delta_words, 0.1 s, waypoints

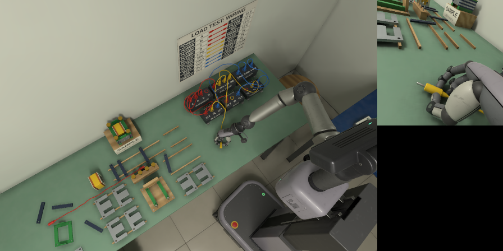R 183 1325 461, -14 87 -47, -97 -2 24, 1, tips 15 28 90, 18 47 91, 6 37 57, -8 34 51. Base. Camera 1329, 1 92 40, 100 -1 0

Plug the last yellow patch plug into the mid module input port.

R right 5 up 35 away 17 tipaway 0 close 1t501503498i499496498m500500497r500500498 B500499500
